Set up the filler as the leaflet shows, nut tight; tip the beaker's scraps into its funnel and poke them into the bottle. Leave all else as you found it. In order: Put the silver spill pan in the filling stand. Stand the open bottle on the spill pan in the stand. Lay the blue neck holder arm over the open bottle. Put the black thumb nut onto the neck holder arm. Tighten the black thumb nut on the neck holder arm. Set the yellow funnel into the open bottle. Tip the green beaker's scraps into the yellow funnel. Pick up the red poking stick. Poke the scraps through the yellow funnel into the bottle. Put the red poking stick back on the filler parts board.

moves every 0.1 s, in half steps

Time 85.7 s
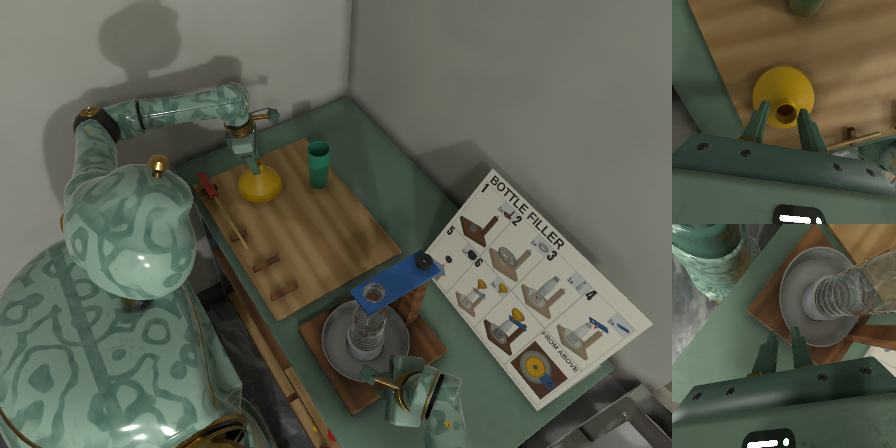C554 R529734330473589537509464593020e542667239 L454739475517599501509500400040e377686448

L502508499
L500504500
hold
hold
hold
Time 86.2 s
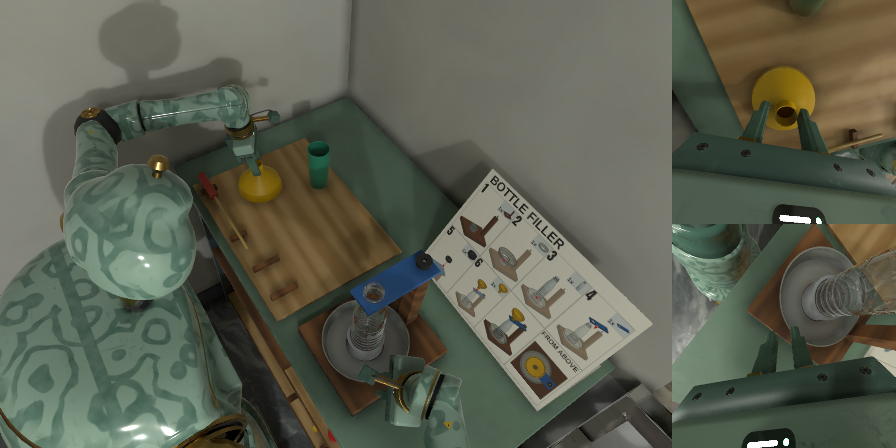C554 R529734330473589537509464593020e542667239 L454740475517598502509500400040e377686448

L499498498500500500496
hold
L500500500500500500496
L500500500
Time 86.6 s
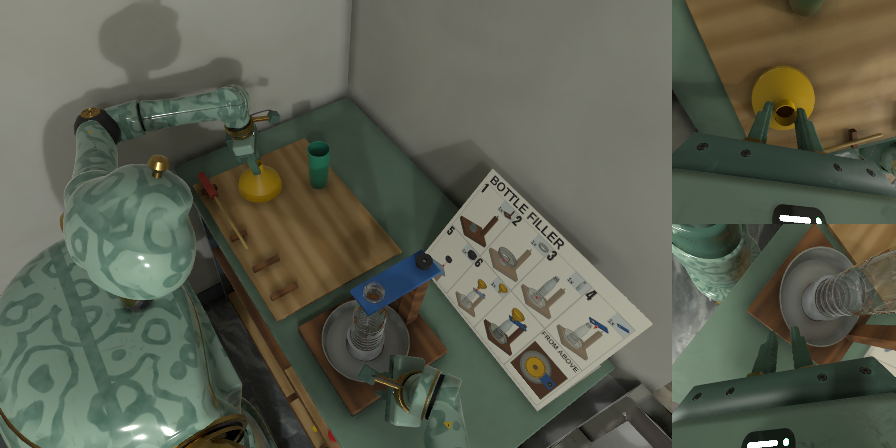C554 R529734330473589537509464593020e542667239 L454740475517598502509500400032e377686448

L500500500500500500496
hold
L500498500500500500496
hold
R500492500 L499492498499500498496
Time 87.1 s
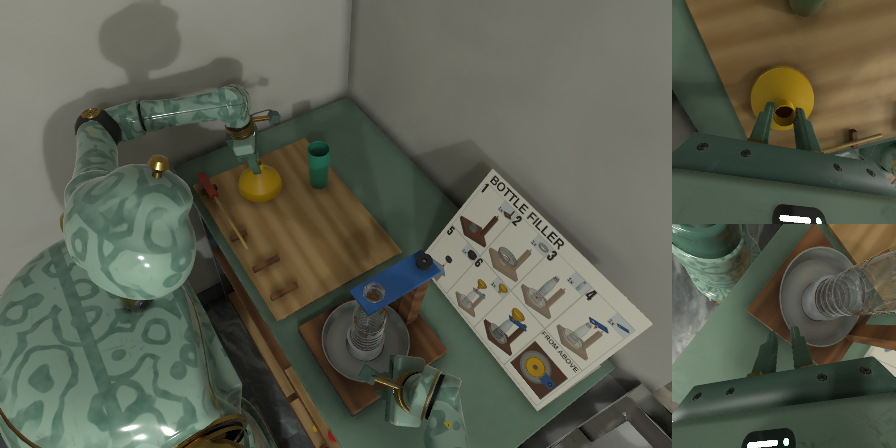C554 R529734330473589537509464593020e542667239 L454740475517599501509500400028e378686448

R501480504501500502500 L501482497499498498505
R503464507504500505500 L507464489494494496500
R507448512505498509500 L519446476488488490500
R508436516506498511500 L535434457479480484500
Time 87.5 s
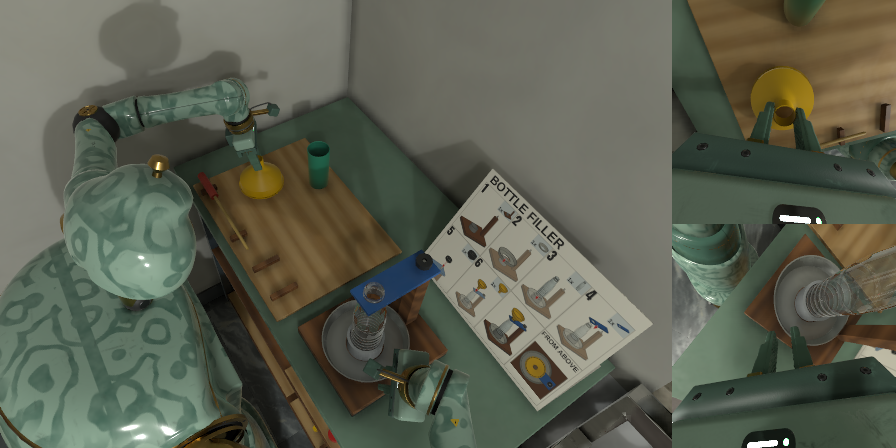C554 R530728331470587539510463592020e541666239 L456733472521598498514495401028e377684448

R510430522508498510500 L551432436471474479500
R513428523509498512500 L562436421464470477500
R512428525510498515500 L568442410461468476500
R512428525511498517500 L571446407459470477500
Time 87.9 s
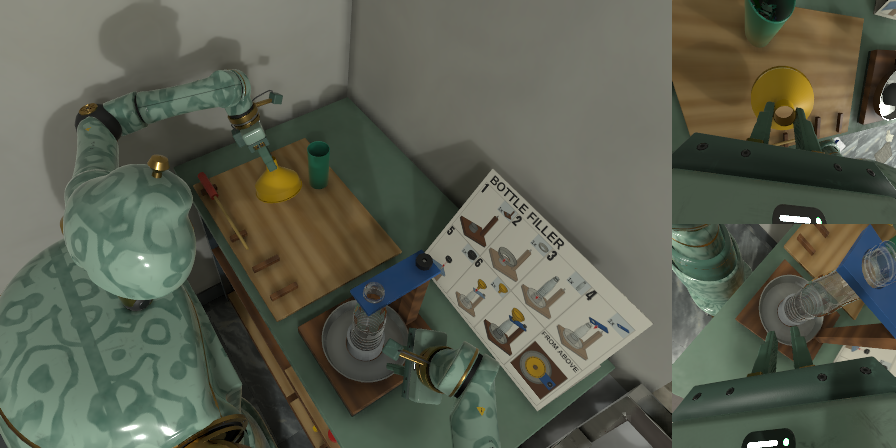C554 R533714335463583543512459590020e542663241 L467721459536592484529473408028e379684449

R514430527513498517500e506486515 L573448404455472478500
R516430530513498517500e508486521 L573448404454472481500
R517430532513498518500e510488526 L572448402455474483500
R517432534514498520500e511492528 L572448402453476484500
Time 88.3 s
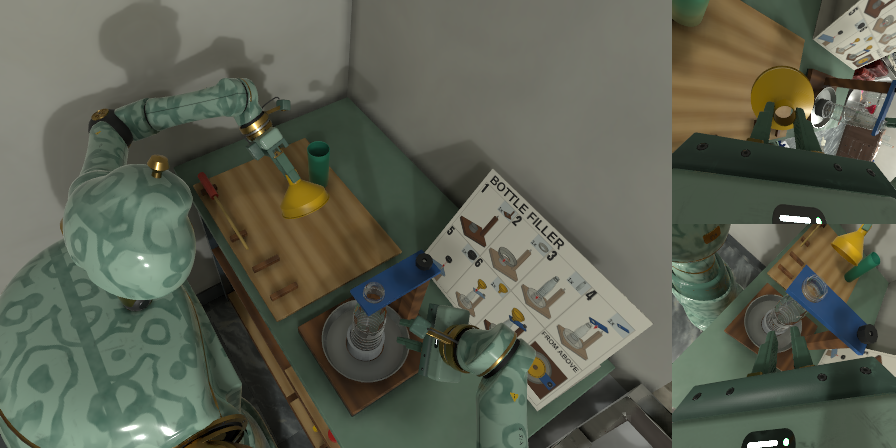C554 R536697342451572549517452586020e544660245 L484709437555576465542439433028e385689450

R520432535517498521500 L570446403451478484500
R520432535517498523500 L568442403451480484500
R519432538518498525500 L566440402450482487500
R519434540518496525500 L562438404451484489500
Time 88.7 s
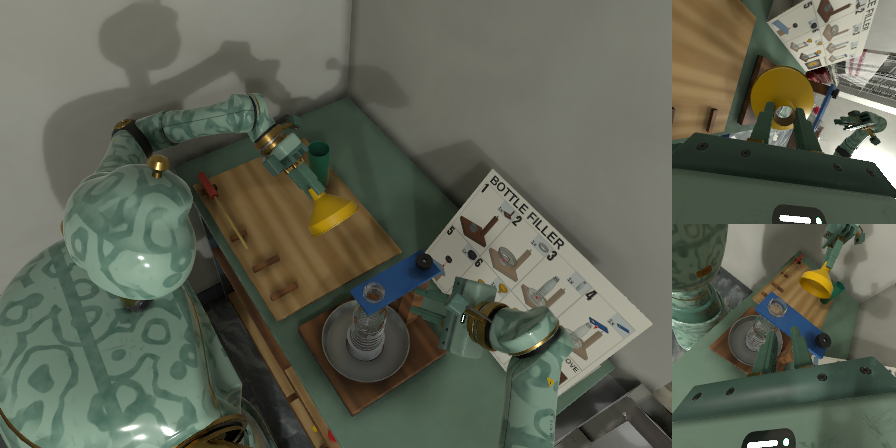C554 R541683350439556556524445580020e546660252 L498698417568556452543417465028e395696450

R519436540519496527500 L560434404449486489500
R520436542519498527500 L557430408449486489500
R518438542521498528500 L554426407449490489500
R514440544521498528500e508506548 L549426411450492491500
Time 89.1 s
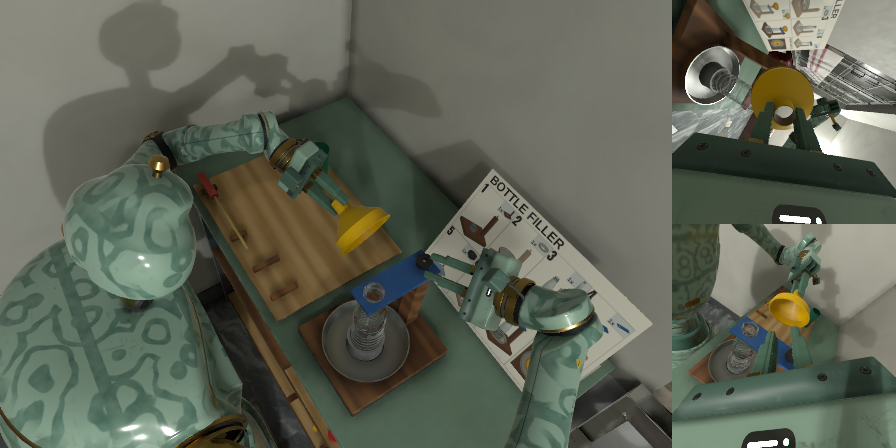C554 R545669359429535561533440573020e549661263 L511684397576532443539408501028e410703448

R510448543520498529500 L545428416450494493500
R503460535517498523500 L536436431459496492500
R499476526513500517500 L524454450470498494500
R497486516508500510500 L515472471481500496500
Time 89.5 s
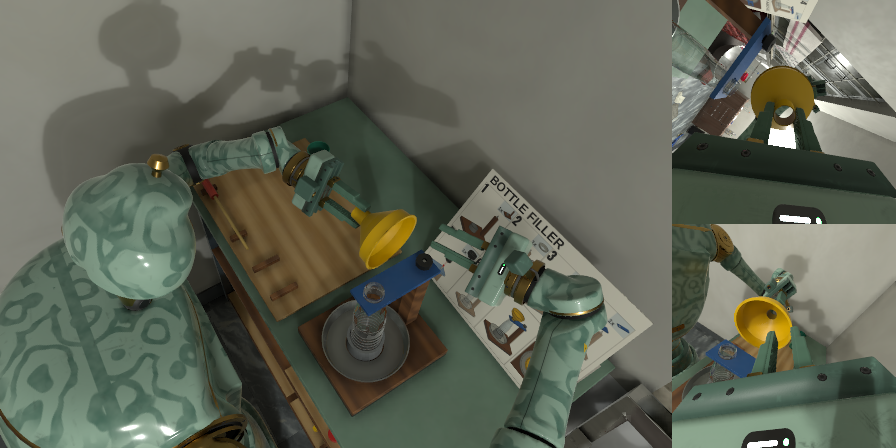C554 R546660366423515563542438566020e550663271 L519672383578511439535411529028e423707443

R497492508 L507486485490500497500
R497496503 L502494493
hold
hold
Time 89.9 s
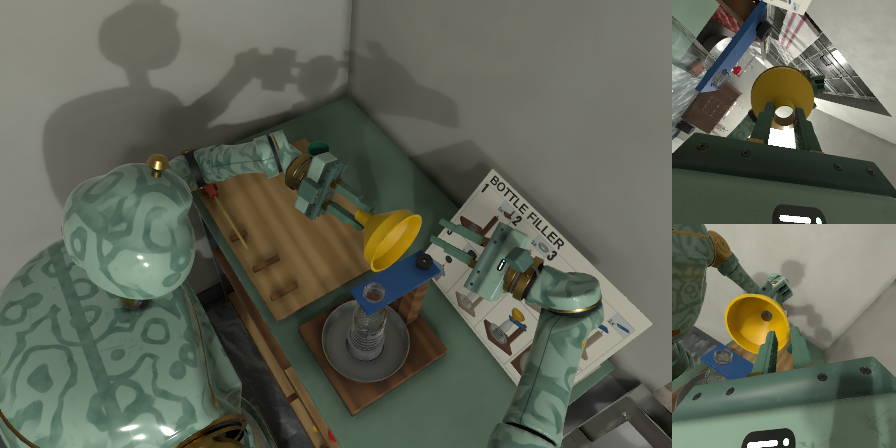C554 R546659367423512563543438565020e550664272 L520670381579508439534412533028e425708442

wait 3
R497498499
hold
R497498499
hold
hold
R493500505
R488502513
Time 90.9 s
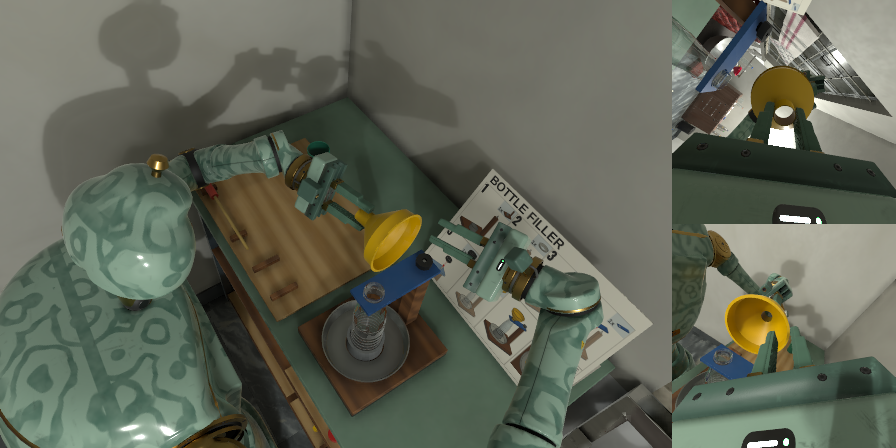C554 R545659368423512563543438565020e550664272 L520670381579508439534412533028e425708442

R479502523498498501500
R472504528
R466504530
R468504527498500501500
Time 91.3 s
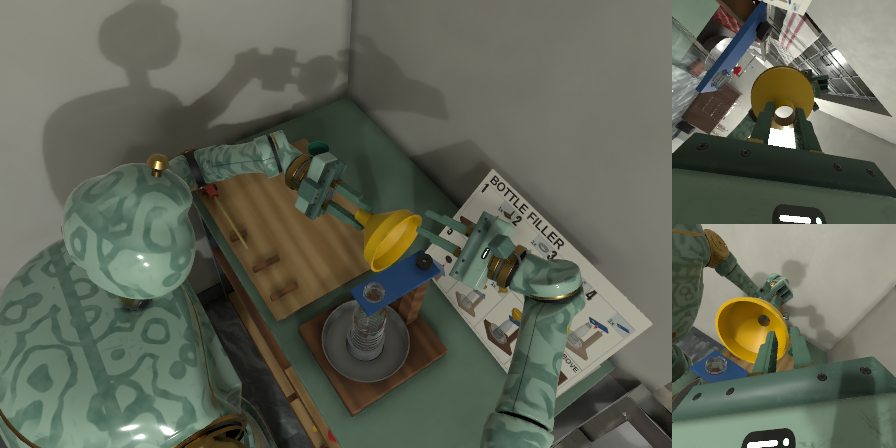C554 R540660373422513562543439566020e550664275 L520670381579508439534412533028e425708442

R476504520
R483502513
R490500508
hold
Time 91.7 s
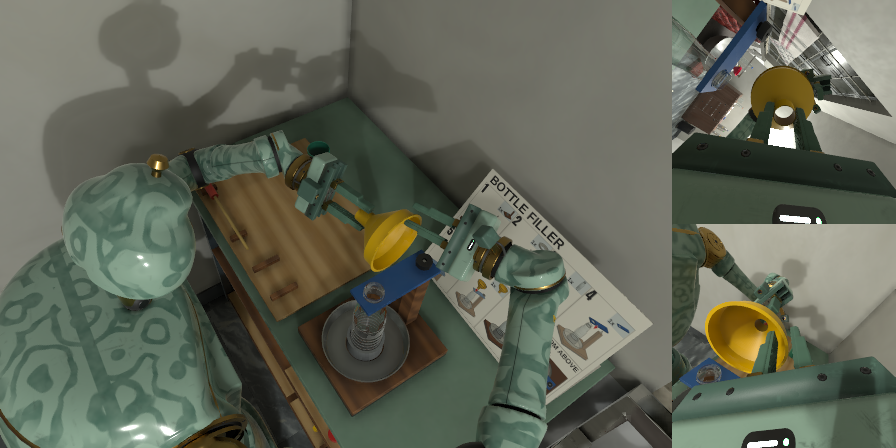C554 R536661377422513562543439567020e550665277 L520670381579508439534412533028e425708442

hold
R497500499
hold
hold
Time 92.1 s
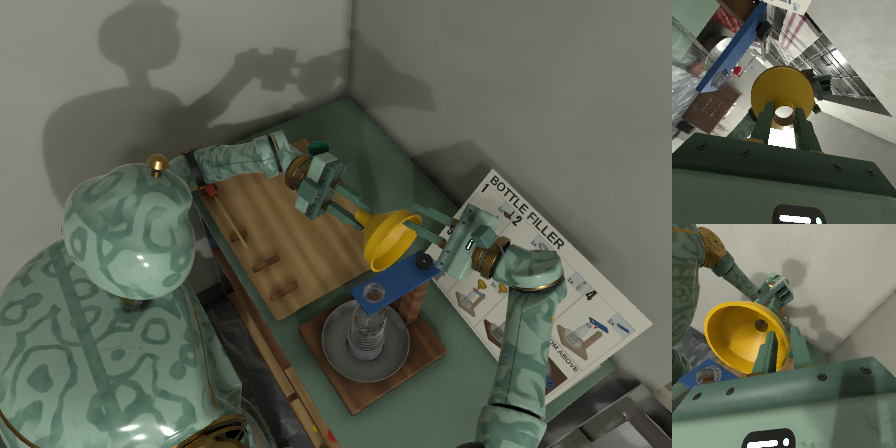C554 R536661377422513562543439567020e550665277 L520670381579508439534412533028e425708442

R500498500500500500480
hold
hold
hold
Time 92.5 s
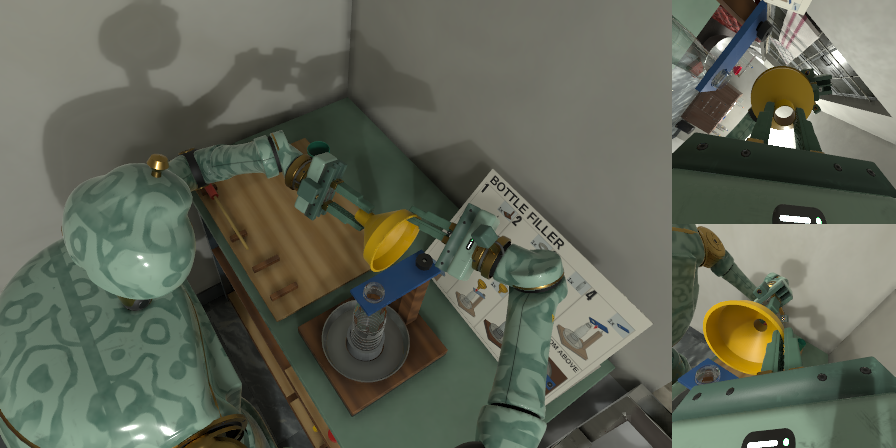C554 R536661377423513562543439567004e550665277 L520670381578507438534412533028e425708442

hold
hold
L500498500500500500528
hold
hold
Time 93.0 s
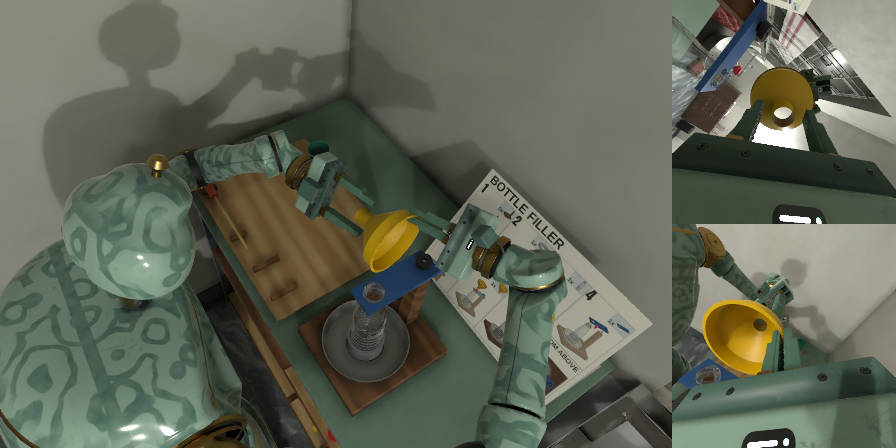C554 R536661377422513562543439567004e550665277 L520670381578507438534412533056e426708442

hold
L493498503
L483498511
L468494529497496503500
R497498499 L455490549490492508500
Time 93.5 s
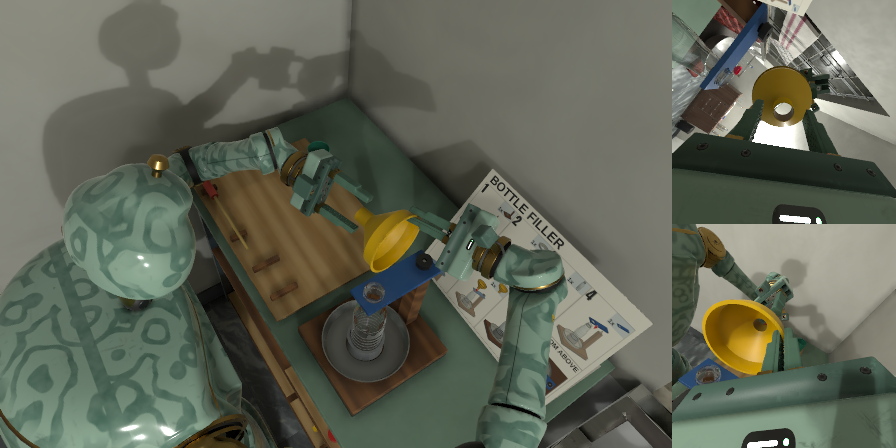C554 R536661377422513562543439567004e550665277 L517669384579508439535413534056e421707444

R496496495497500497500 L443490571484490515500
R494496489490500491500 L441494593476484520500
R489496483479500484500e496458491 L442506607471480524500
R484496476468498478500e490436491 L447520614466478524500
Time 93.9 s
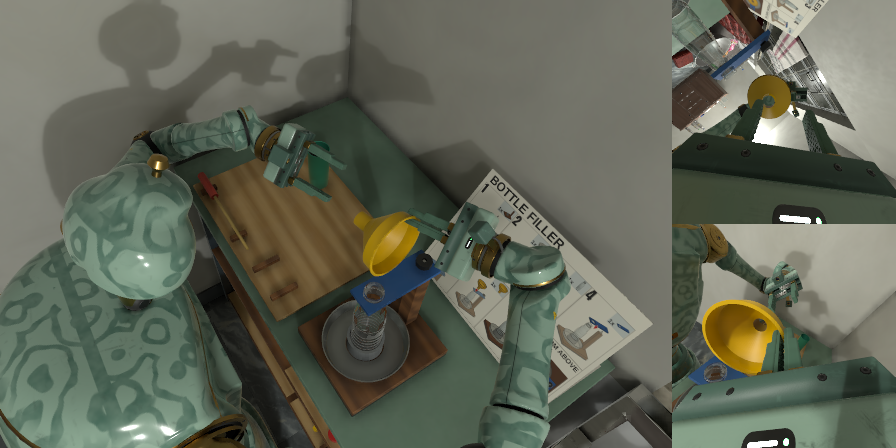C554 R535660375423522560540442571004e550661276 L505669402584510447541425552056e399701449

R482500470461498472500 L452534617465478522500
R482504470457500467500 L454546616466478517500e403492477
R483512472455502466500 L458556610467480515500
R486514475455502466500 L462560602469480514500
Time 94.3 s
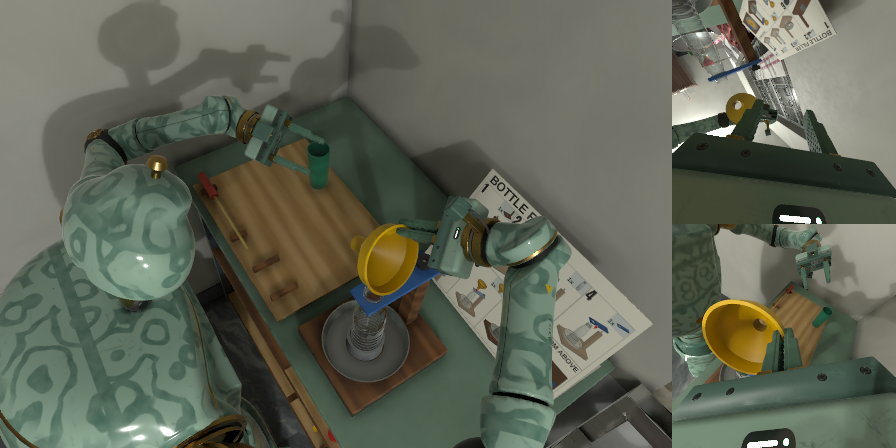C554 R532661370430551551530456585004e547647275 L496676423590510457541443572056e378699444

R487516477455502466500e471428520 L467554583475484512500
R489516476456504463500 L475540559481488507500
R491516478456504463500 L486524535489492504500
R494518479456504463500 L494514517494496502500
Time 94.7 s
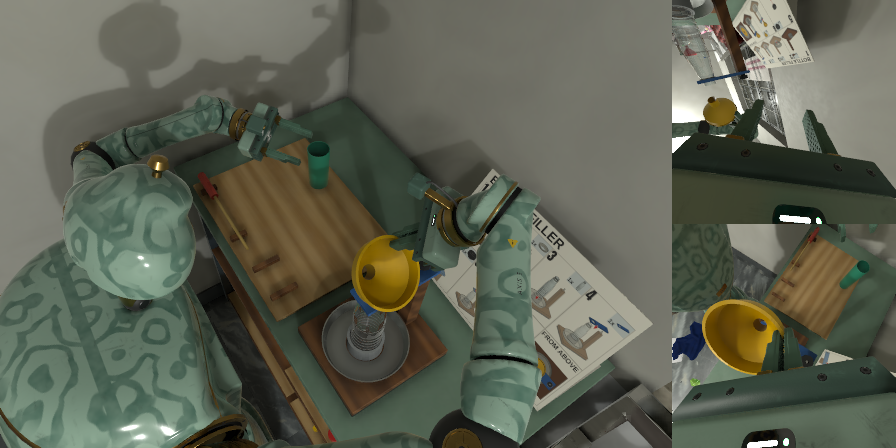C554 R530665365449580531524478595004e541633279 L490686438593509464536459584056e372703439

R495518481458504463500 L498506507
R497518482458506463500
R500516483461506464500
R501514487463504465500
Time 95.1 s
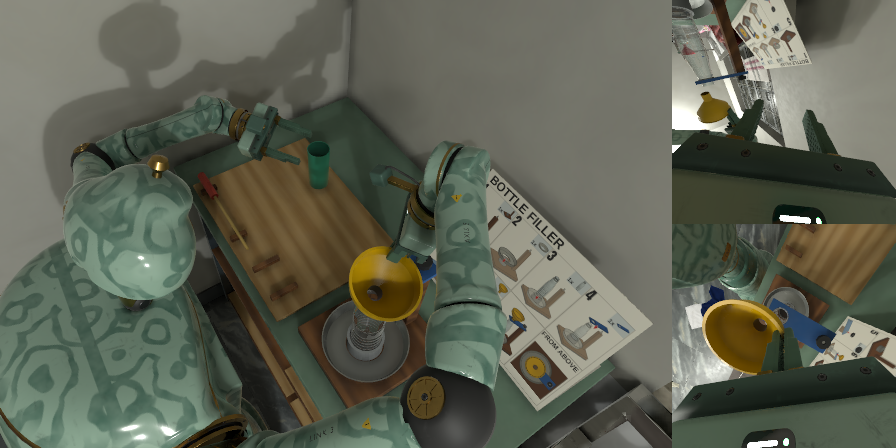C554 R529670360477597501525505597004e532622288 L489687440593509465535461585056e372703439

R503512490469504469500
R502508493477504479500
R500504496487502488500
R501502497493500494500
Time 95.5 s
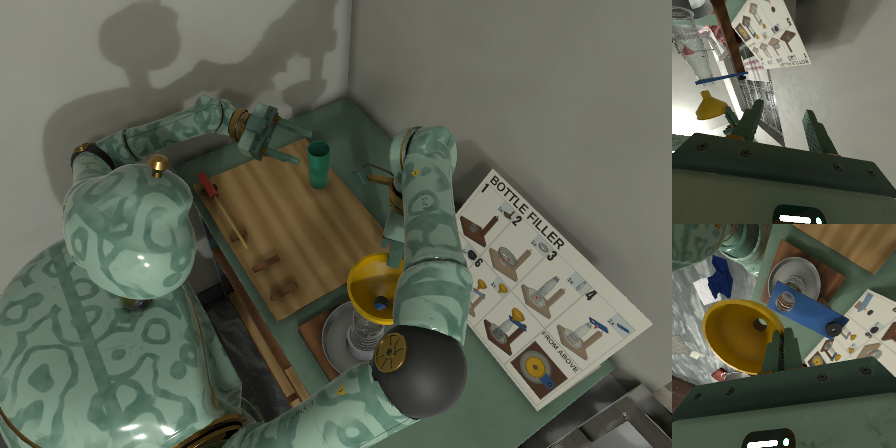C554 R530672359493599484530517594004e526617295 L489687440593509465535461585056e371703439

R499500498497500497500
hold
hold
R498502511
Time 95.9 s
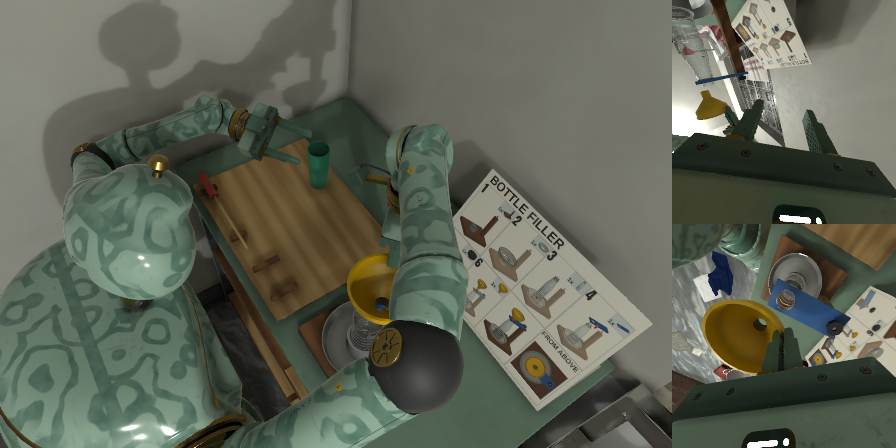C554 R530672359495598483530518594004e525617296 L489687440593509465536461585056e371703439

R497506525
R493510539
R492510548
R494508541
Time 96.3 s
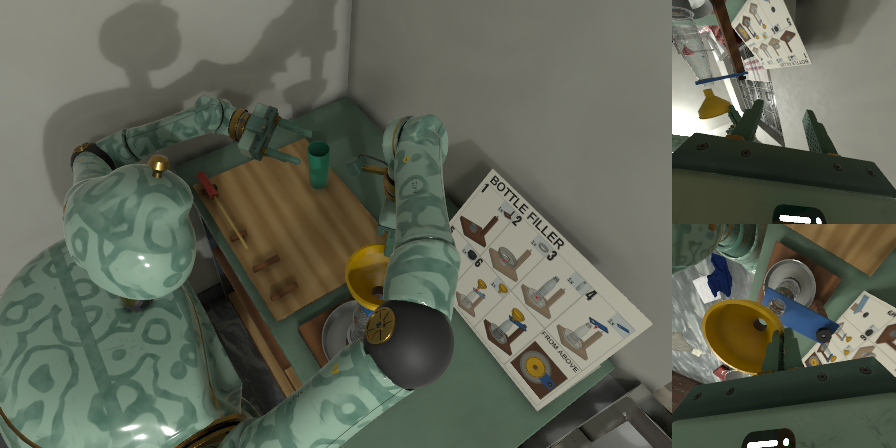C554 R529673366494598483530518594004e524619304 L489687440593509465535461585056e371703439

R495506527503500501500
R497504514
R498500507
R499500503
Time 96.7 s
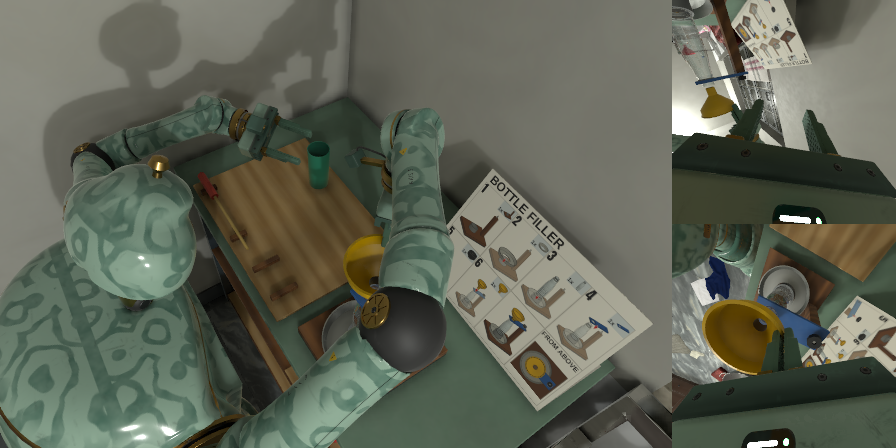C554 R528674370494598484530517594004e523621307 L489687440593509465536460585056e371703439

hold
hold
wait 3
R499502498
R501506497
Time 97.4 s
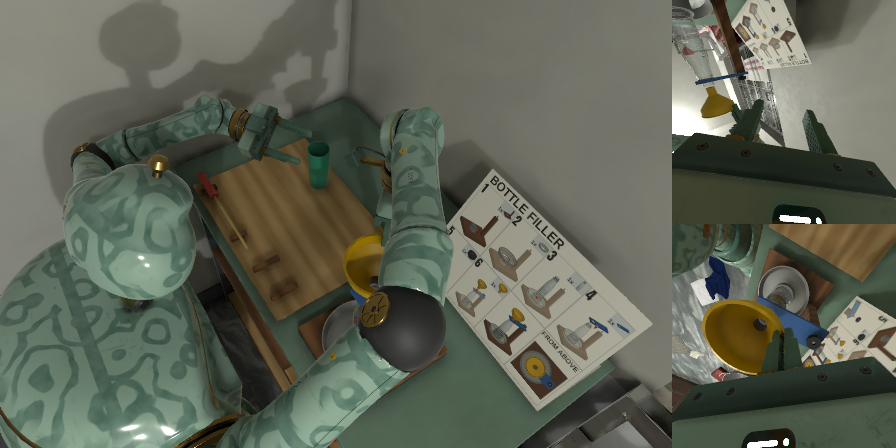C554 R528675371494598484530517594004e523621307 L489687440593509465535461585056e371703439

R501508497e498498501
R500510500
R498510501
R499498498
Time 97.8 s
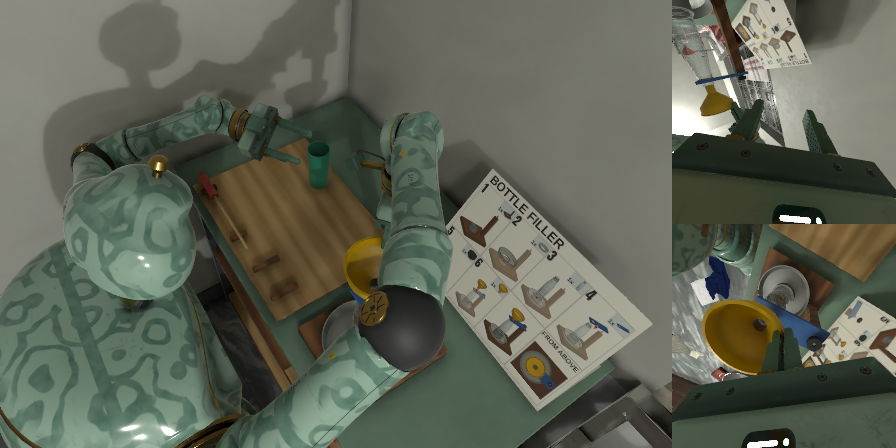C554 R529676371494598483530518594004e523621308 L489687440593509465535461585056e372703439

R499496498
hold
hold
hold
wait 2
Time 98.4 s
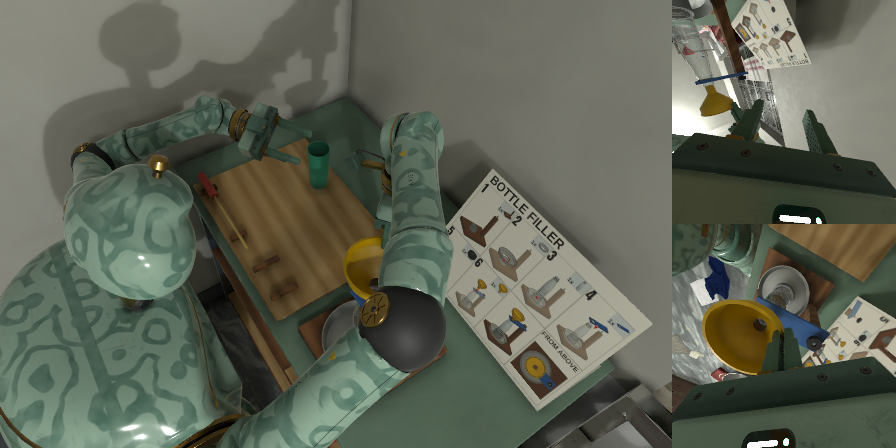C554 R529676370494598484530517594004e523621307 L489687440593509465536461585056e372703439

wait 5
R500498500
R500496500
R498494501
R495496504497500499500
R495502504
